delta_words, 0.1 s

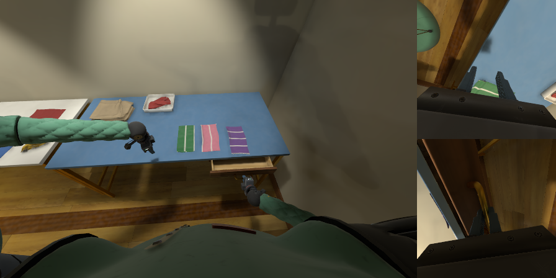R 251 941 382, -5 61 79, 5 80 -60, 12. L -347 708 478, -1 99 17, -39 -16 91, 44. Base. Camera 1668, 0 79 61, 100 0 0

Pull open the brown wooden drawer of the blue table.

R right 2 near 30 tipnear 1 close 6 L right 0 tipaway 0 B500500500
